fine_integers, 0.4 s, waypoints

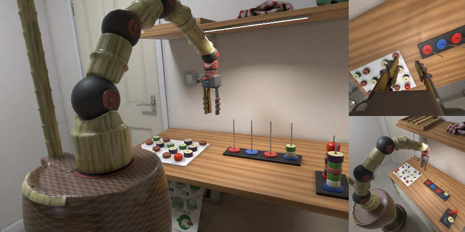R 727 67 208, 0 -1 -100, -18 -98 1, 50. Base. Camera -320 -594 482, 73 65 -23, 65 -76 -8
72722,6741,20779,31188,-2881,17,5041,0,0,0

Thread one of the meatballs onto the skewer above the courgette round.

72175,13334,10970,31260,-2873,21,5041,1,3,-1
